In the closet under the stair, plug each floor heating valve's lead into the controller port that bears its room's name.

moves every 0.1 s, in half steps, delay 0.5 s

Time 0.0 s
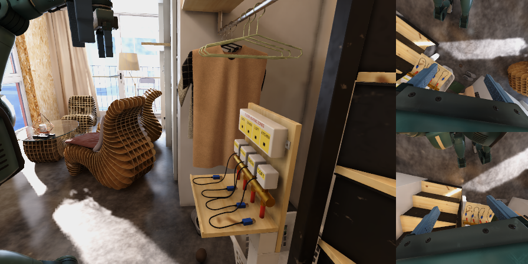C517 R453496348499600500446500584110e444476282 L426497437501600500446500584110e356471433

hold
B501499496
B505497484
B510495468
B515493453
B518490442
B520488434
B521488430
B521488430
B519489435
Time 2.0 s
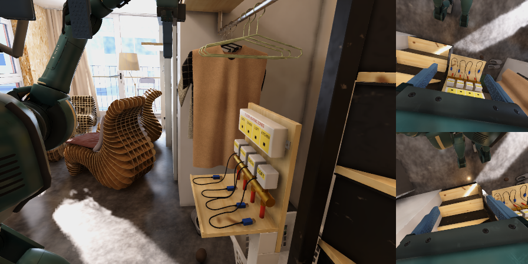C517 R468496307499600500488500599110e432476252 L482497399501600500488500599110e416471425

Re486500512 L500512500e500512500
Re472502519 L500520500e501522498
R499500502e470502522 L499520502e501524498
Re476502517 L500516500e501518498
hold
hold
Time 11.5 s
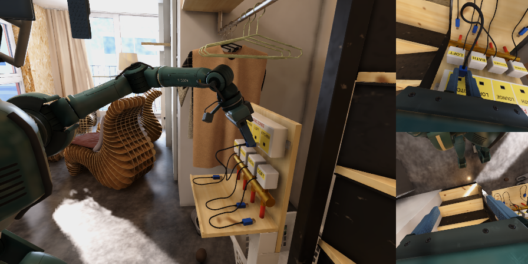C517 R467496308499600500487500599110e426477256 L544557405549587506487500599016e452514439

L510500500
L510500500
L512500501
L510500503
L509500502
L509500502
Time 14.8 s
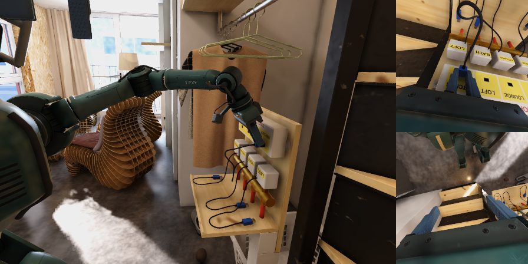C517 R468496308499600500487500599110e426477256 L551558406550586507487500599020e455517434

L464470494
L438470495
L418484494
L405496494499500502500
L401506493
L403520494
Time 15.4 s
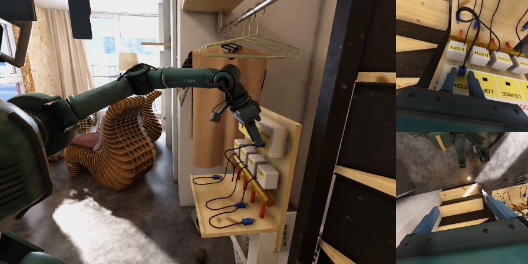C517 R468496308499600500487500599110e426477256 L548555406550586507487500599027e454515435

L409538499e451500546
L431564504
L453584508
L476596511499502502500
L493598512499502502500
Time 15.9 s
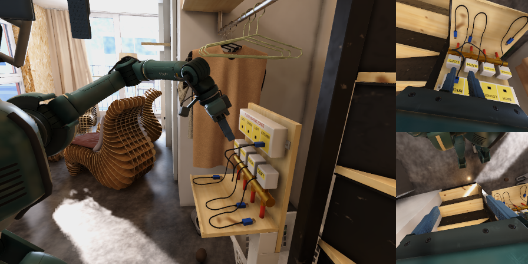C517 R467496308499600500487500599110e426477256 L525553404551586507487500599027e442509448

L500600513e512536507
L504600514500502503500e515534504
L514596514e521538499
L532588515500502500500e528540494
L556572516e536538483
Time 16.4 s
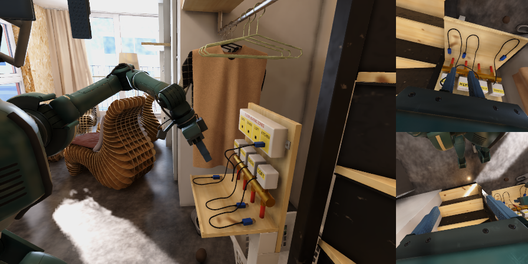C517 R467496308499600500487500599110e426477256 L512573406550586506488500599027e434514458

L576552517e544530471
L581534513e543524465
L578522511e538518464
L564512510e531518471
L548506507
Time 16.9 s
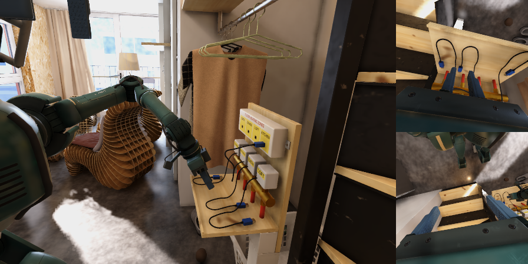C517 R467496308499600500487500599110e426477256 L517599410549587506489500599027e440525458

L525504504
hold
L502498501
hold
L503502500
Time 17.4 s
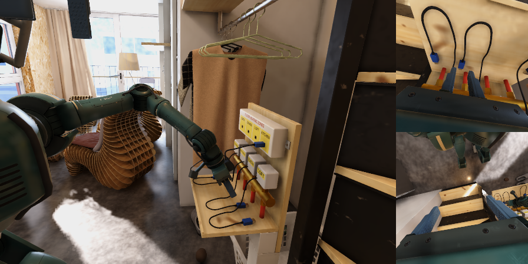C517 R468496308499600500487500599110e426477256 L536606413549587506489500599027e450532450

L507512501
L514524501
L520532503501500498500
L520534500
L514530501
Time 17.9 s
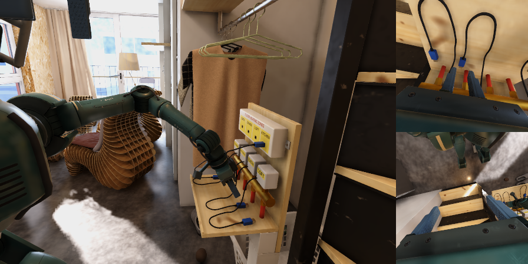C517 R467496308499600500487500599110e426477256 L539607413549587505489500599027e452533448

L510526500498500499500
L507522501
L504518501
hold
hold
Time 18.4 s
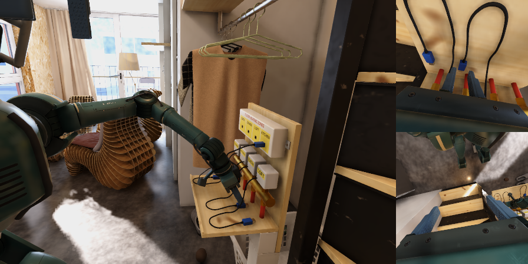C517 R468496308499600500487500599110e426477256 L543614414550587506489499599027e455537445

L500500500500500500472
hold
hold
hold
hold
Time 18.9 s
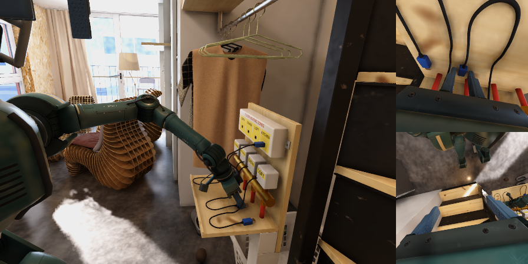C517 R468496308499600500487500599110e426477256 L544618414550586505489500599027e456541444

hold
L491480498
L481460498
L461450495
L441454491
L423456491500498500500
L413452490e453458540
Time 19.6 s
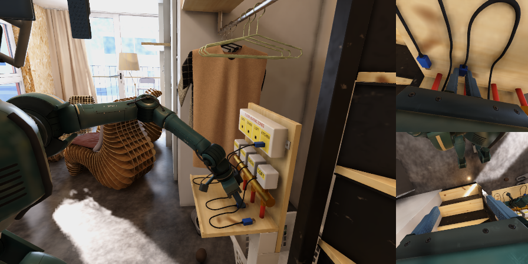C517 R467496308499600500487500599110e426477256 L544618414550586505489500599016e456541444

L412446499e445456541
L417438511500498503500
L436432533
L456426552
L474426566
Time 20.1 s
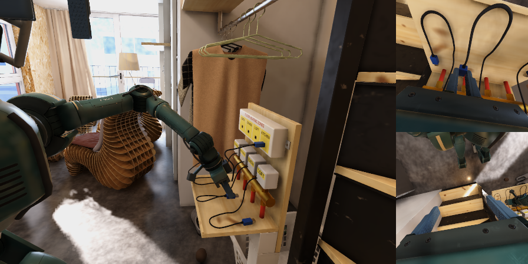C517 R468496308499600500487500599110e426477256 L532606412551586506489500599016e448532452

L486426573
L493426576500498500500
L495428578
L496428576
L501430577e467494510
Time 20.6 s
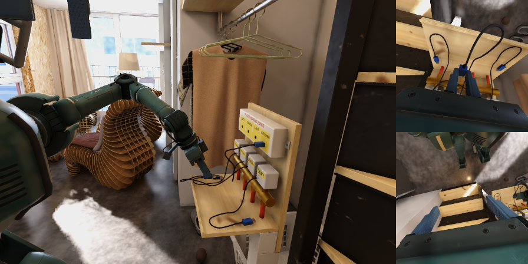C517 R467496308499600500487500599110e426477256 L513589418550586506488500599016e431523464

L524436573e491484498
L549446567
L572466547
L586486530
L583496517
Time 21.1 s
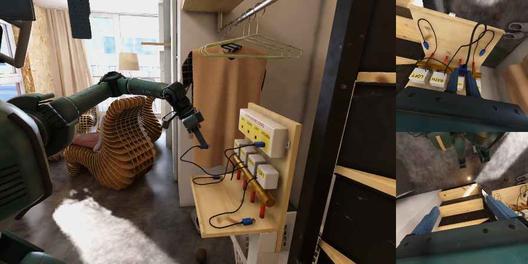C517 R468496308499600500487500599110e426477256 L510569439550586507487500599016e416523471

L570500512
L555500508
L540500504
L522502502501500498500
hold
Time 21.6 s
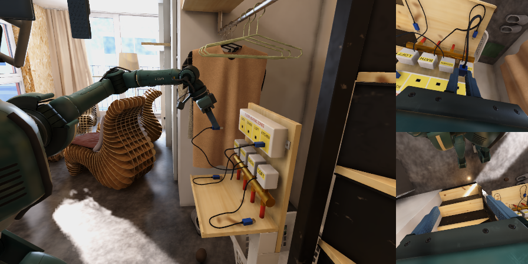C517 R467496308499600500487500599110e426477256 L524557454549587506487500599016e424519466

hold
hold
hold
hold
L502498501
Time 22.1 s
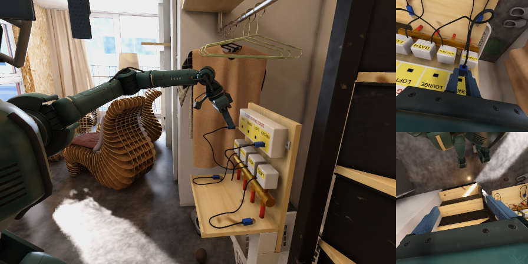C517 R468496308499600500487500599110e426477256 L537558455550587506487500599016e435519459

L505498504
L508498503
L509498502501498498500
L509498502
L509498502
L509498502
L509500502
L509500502
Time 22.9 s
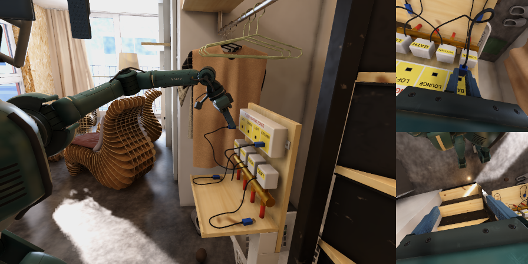C517 R468496308499600500487500599110e426477256 L538557456550586507487500599016e436519459

L510500500
L512500501
L510500503
L510498503498500499500
L512498504
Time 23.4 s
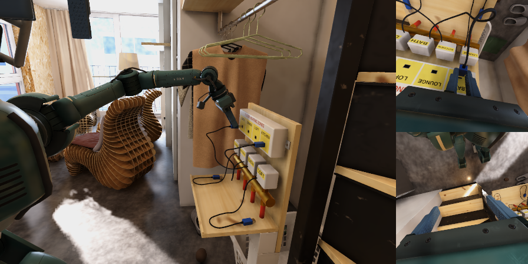C517 R468496308499600500487500599110e426477256 L540557456550586508486500599016e438519457

L513500503501500496500
L513500503
L515500504502498494500
L518498504
L519498505501500493500
